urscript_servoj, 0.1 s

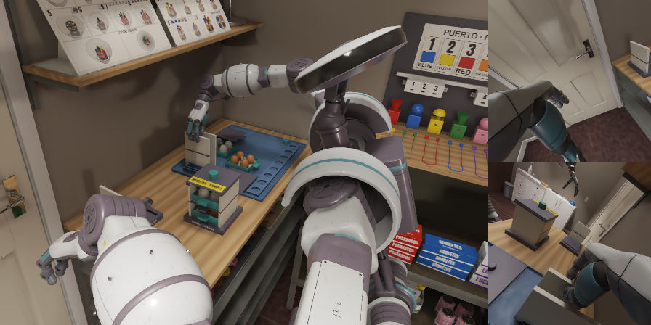R joints -57 114 62 67 147 -73 -96, 708 -543 167, 2 11 -99, 16 98 11, 5, tips 21 45 153, 30 69 154, 6 70 154. L joints 82 94 -52 133 70 -65 45, 547 417 304, 1 0 -100, -100 -1 -1, 119, tips 22 14 152, 30 -130 154, 6 -130 154. Torso joints 473. Base. Camera 99 837 931, 23 -83 -51, -95 -29 5
servoj([-0.9975, 1.9818, 1.0814, 1.1756, 2.5638, -1.2708, -1.6788]) # right
rq_move(245) # right
set_thumb([0.021, 0.045, 0.153]) # right
set_index([0.030, 0.069, 0.154]) # right
set_middle([0.006, 0.070, 0.154]) # right
servoj([1.4320, 1.6490, -0.9128, 2.3235, 1.2230, -1.1281, 0.7885]) # left
rq_move(0) # left
set_thumb([0.022, 0.014, 0.152]) # left
set_index([0.030, -0.130, 0.154]) # left
set_middle([0.006, -0.130, 0.154]) # left
set_torso([0.473])
set_base([0.000, 0.000, 0.0000])

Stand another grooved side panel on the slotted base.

servoj([-0.9748, 1.9754, 1.0815, 1.1851, 2.5555, -1.2823, -1.6612]) # right
rq_move(255) # right
set_thumb([0.024, 0.065, 0.145]) # right
set_index([0.029, 0.057, 0.148]) # right
set_middle([0.007, 0.063, 0.151]) # right
servoj([1.4319, 1.6511, -0.9134, 2.3242, 1.2236, -1.1261, 0.7883]) # left
set_base([0.000, 0.000, -0.0001])
